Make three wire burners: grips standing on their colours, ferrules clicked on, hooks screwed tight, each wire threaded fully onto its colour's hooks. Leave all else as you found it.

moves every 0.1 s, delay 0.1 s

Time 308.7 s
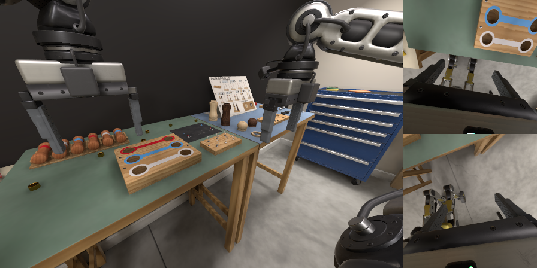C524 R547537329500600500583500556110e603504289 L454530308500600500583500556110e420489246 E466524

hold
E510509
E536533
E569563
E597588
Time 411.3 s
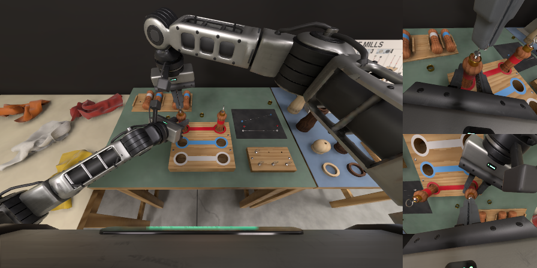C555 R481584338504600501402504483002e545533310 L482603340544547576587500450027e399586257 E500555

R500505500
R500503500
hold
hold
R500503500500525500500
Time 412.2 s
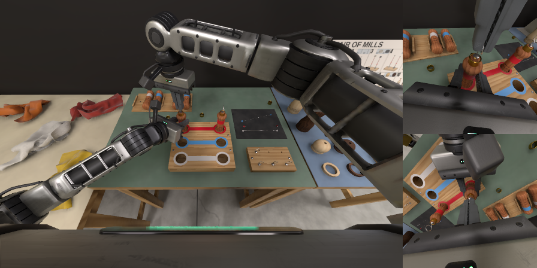C555 R480585337503600498419504558002e545535310 L482603340544547577587500450027e399586257 E500555

R499503500500561500500
R499503499500562500500
R499503500500562500500e503504500
R499503500500562500500
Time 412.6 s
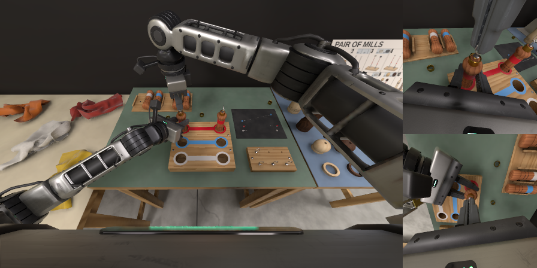C555 R480585337500600496495504600002e545537310 L482603340544547576587500450027e399586257 E500555

R499503500500562500500
R499503501499561501500
R500503501500561501500e506506500
R500503501500562500500
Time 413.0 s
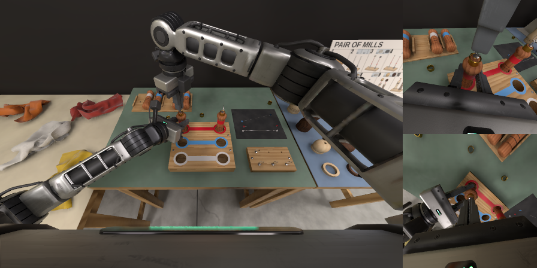C555 R480585337497600497575504567002e547539310 L482603340544547576587500450027e399586257 E500555

R500503501500558500525
R500502501500537500500
R500501500500510500500
R500498500500478500500e499494501
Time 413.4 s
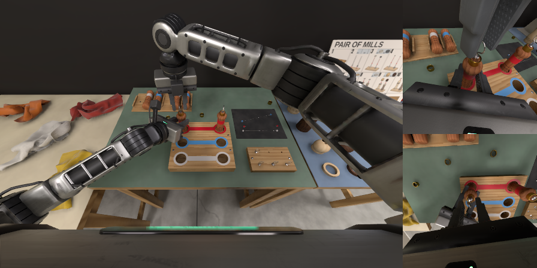C555 R480585337496600499598504519027e547541309 L482603340544547576587500450027e399586257 E500555

R500498500501453500500
R500499500501441499500
R500500500501439499500
R500500500502439499500e500493500
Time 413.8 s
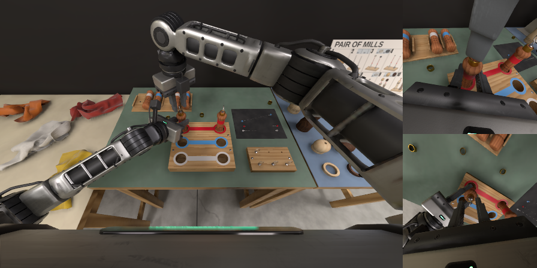C555 R480585337498600498565503576027e547539309 L482603340544547576587500450027e399586257 E500555

R501500500502439500500
R501500500502439500500
R500500501502440500500
R500500501502440501500
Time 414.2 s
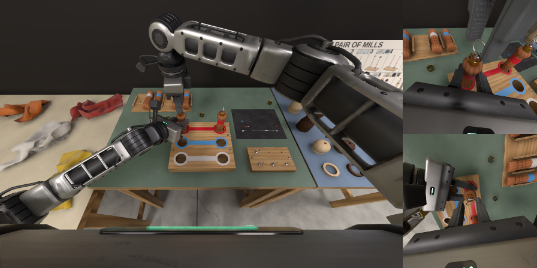C555 R480585338500600500471500596027e547537310 L482603340544547576587500450027e399586257 E500555

R500500500501439501500e503495501
R500500500501439501500
R499499500501439501500
R499500499501439502500
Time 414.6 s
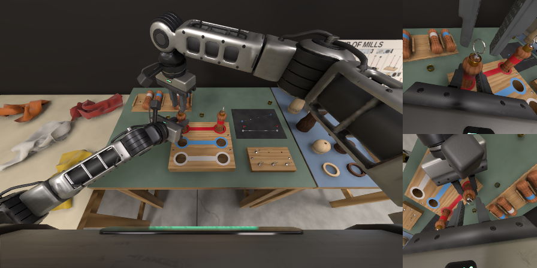C555 R480585338498600500407498537027e548535310 L482603340544547576587500450027e399586257 E500555

R499500499500443502474
R500500500500464501500
hold
R500500500500498500500
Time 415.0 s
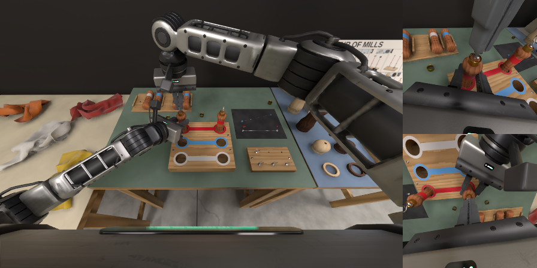C555 R480585337496600499402496483002e548536310 L482603340544547576587500450027e399586257 E500555

R500501500500504500500
R500502501500525500500e502498500
R500503501500547500500
R501504501500559500500
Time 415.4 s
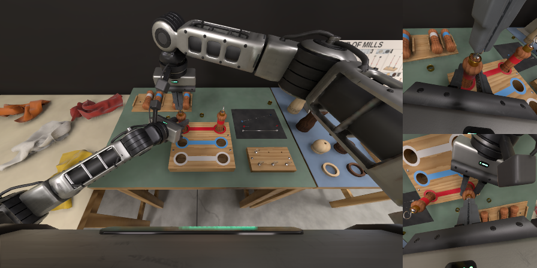C555 R480585338496600500402496517002e549535310 L482603340544547576587500450027e399586257 E500555

R501504501500562500500
R501504501500562499500
R501504501499562499500e496501500
R501503501499562500500
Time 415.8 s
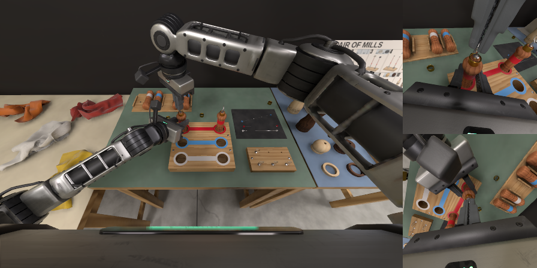C555 R480585338498600503452496588002e548536310 L482603340544547576587500450027e399586257 E500555

R501503500500562500500
R501504500500562500500
R501504500499561500500
R501503500499561500500e496503499
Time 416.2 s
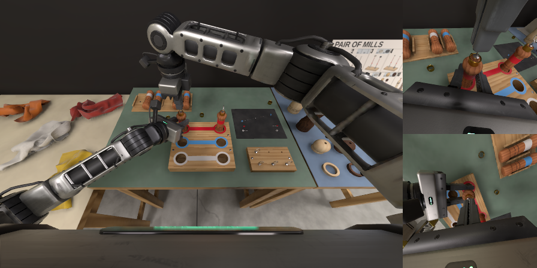C555 R480585338501600503539496592002e546538310 L482603340544547577587500450027e399586257 E500555

R501503500499562500500
R500503499500562500500
R500503499500558500525
R500502500500537500500
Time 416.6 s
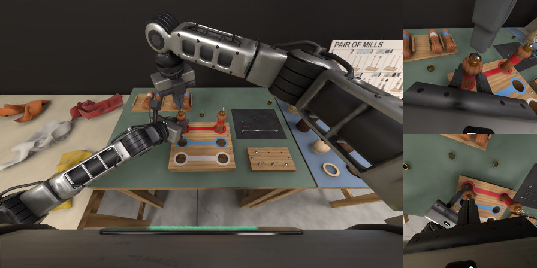C555 R481585338504600501596496529004e544540309 L482603340544547577587500450027e399586257 E500555

R500501500
hold
hold
R500499500
hold
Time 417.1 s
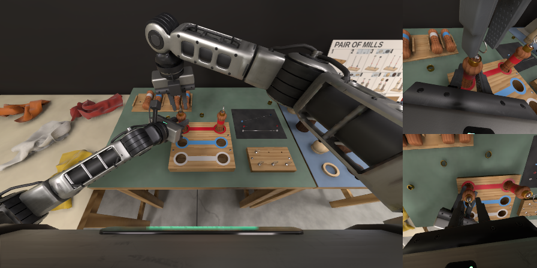C555 R481585338504600500598496518027e544540309 L482603340544547576587500450027e399586257 E500555

hold
R500500500500501500500
hold
hold
R500500500500475501500e504496501
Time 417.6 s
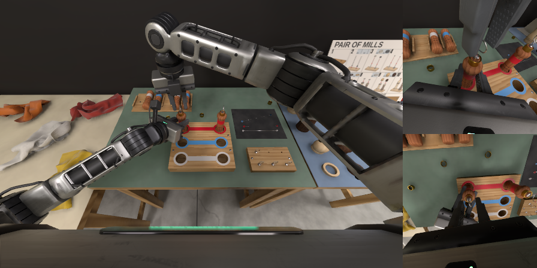C555 R481585338504600500599496517027e544540309 L482603340544547576587500450027e399586257 E500555

R499500500499450501500
R500500500499440501500
R499500500499439502500
R500500500499439501500e504495501
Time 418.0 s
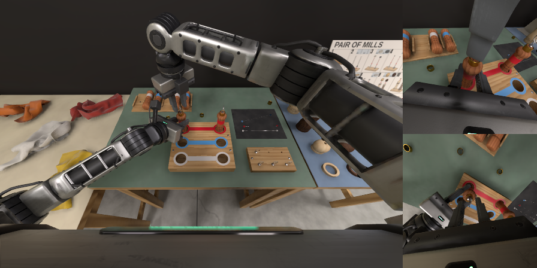C555 R480585338501600501556499583027e546539309 L482603340544547576587500450027e399586257 E500555

R500500500499439501500
R500500500499439501500
R500500500499439500500
R500500500499439499500
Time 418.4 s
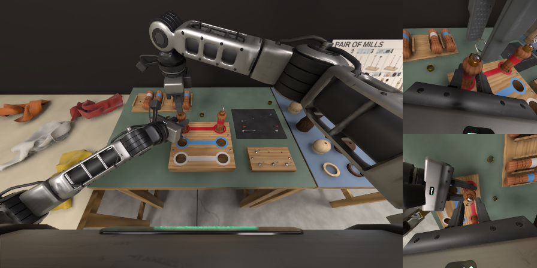C555 R480585338500600499470501596027e547537310 L482603340544547576587500450027e399586257 E500555

R500500499499439499500e498494500
R501500500499439499500
R501500500500439499500
R500500500500439499500
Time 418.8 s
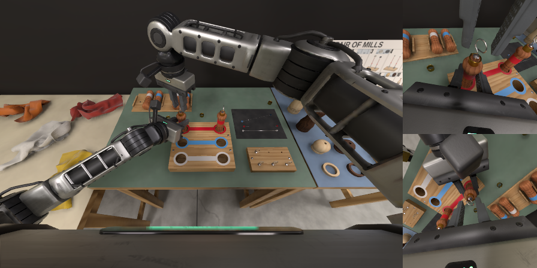C555 R481585338502600499407503536027e545535310 L482603340544547576587500450027e399586257 E500555

R500500500500444499474
R500500500500464499500e501494500
R500500500500486500500
hold
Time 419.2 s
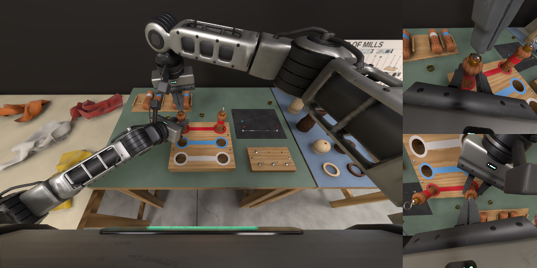C555 R481585338504600500402504482002e545534310 L482603340544547576587500450027e399586257 E500555

R500500500500505500500
R500501500500526500500
R500502500500548500500
R500503499500558500500
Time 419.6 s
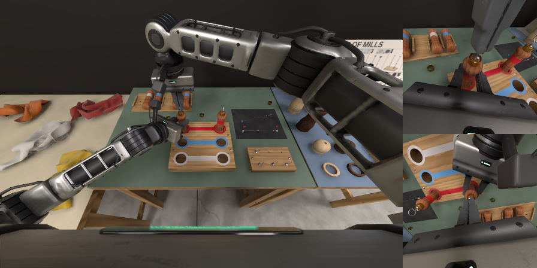C555 R481585338504600499402504518002e545535310 L482603340544547576587500450027e399586257 E500555

R500503500500561500500
R499503500499561500500e502504499
R499503500499561500500
R499503500500561500500
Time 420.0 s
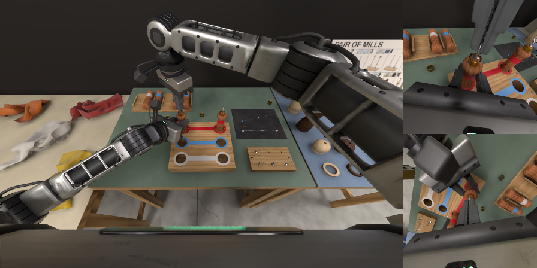C555 R480585337502600496452504588002e545536310 L482603340544547576587500450027e399586257 E500555

R499503500500562500500
R499503500500562500500e505503500
R499503500500561500500
R499503501500561501500
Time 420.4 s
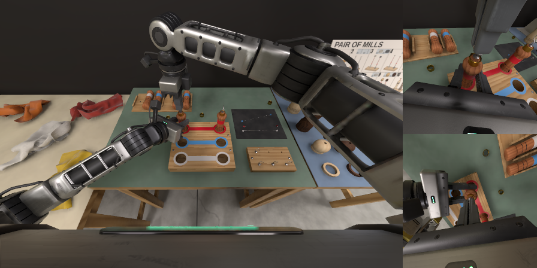C555 R480585337499600496539504592002e546537310 L482603340544547577587500450027e399586257 E500555

R500503501500561501500
R500503501500561500500
R500502501500557500525
R500501501500537500500
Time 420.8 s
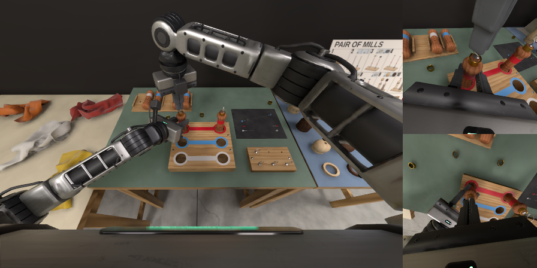C555 R480585337497600499596504529007e547540309 L482603340544547577587500450027e399586257 E500555

R500500501500510500500e502498500
R500498500500477500500
R500499500501453500500
R500500499501442499500
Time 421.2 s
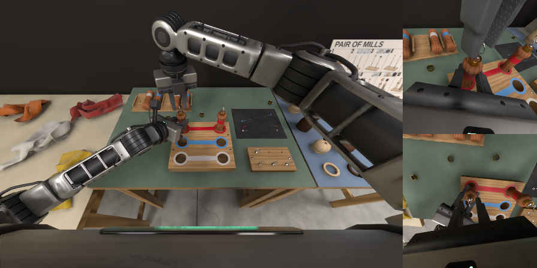C555 R480585338497600498587504550027e547539309 L482603340544547576587500450027e399585257 E500555

R500500500501439499500
R500500500502439499500e498491501
R501500500502439500500
R501500500502439500500
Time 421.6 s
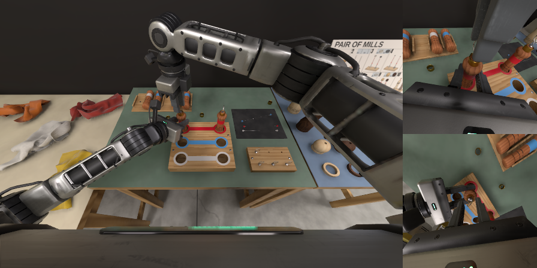C555 R480585337500600499515501599027e546537310 L482603340544547576587500450027e399586257 E500555

R500500501501439500500
R500500501501439501500
R500500500502439501500
R500500500502439502500e505496501
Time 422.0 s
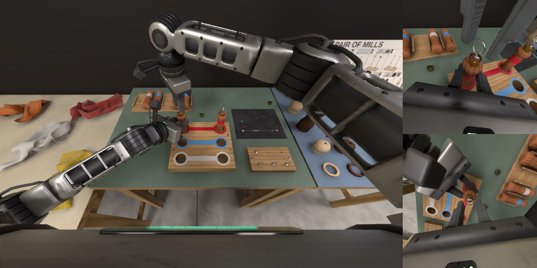C555 R480585338499600501432499573027e547537310 L482603340544547576587500450027e399586257 E500555

R499499500501439502500
R499499500501440501500
R500501499501444501474
R500501499500464501500
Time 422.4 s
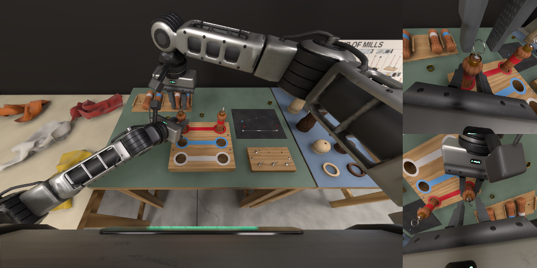C555 R480585338496600500400496495015e548536310 L482603340544547576587500450027e399586257 E500555

R500500500500486501500
hold
R500500500500500500500
hold
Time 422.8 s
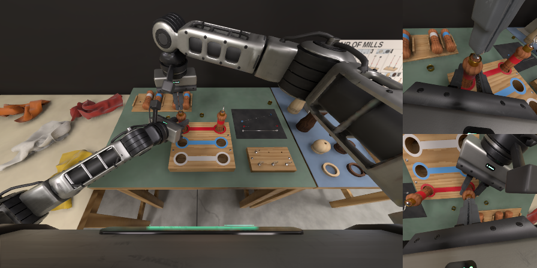C555 R480585337496600499402496483002e549536310 L482603340544547576587500450027e399586257 E500555

hold
R500501501500525500500e502498500
R500502501500550500500
R500503501500560499500
R501503501499561499500
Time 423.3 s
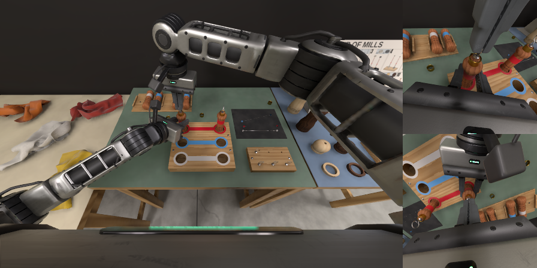C555 R480585338496600501408496539002e549536310 L482603340544547576587500450027e399586257 E500555

R501503501499561500500
R501503501500561500500e498502500
R501503500500561500500
R501503500499561500500
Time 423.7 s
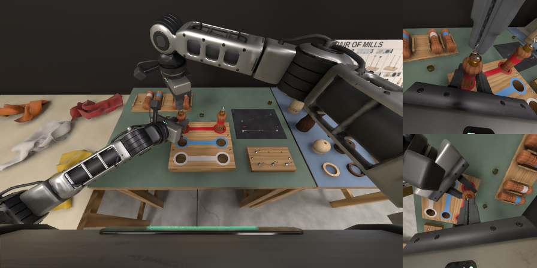C555 R480585338499600504473496596002e548537310 L482603340544547576587500450027e399586257 E500555

R501503500499561500500
R501503500499561500500e494502500
R500503500500561500500
R500503500500561500500
